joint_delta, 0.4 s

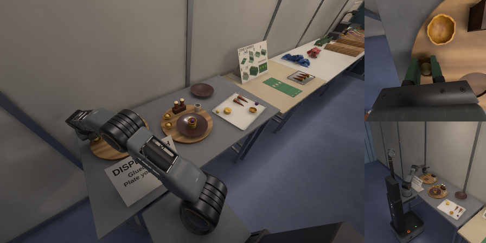R joints -26 53 64 -10 45 -152, 652 258 57, 34 2 -94, 6 -100 0, 25. Torso joints 509. Base. Head -35 47. Camera 6 121 657, 56 -39 -73, -57 -82 0

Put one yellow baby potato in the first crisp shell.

R500500500500500500510 B500500500
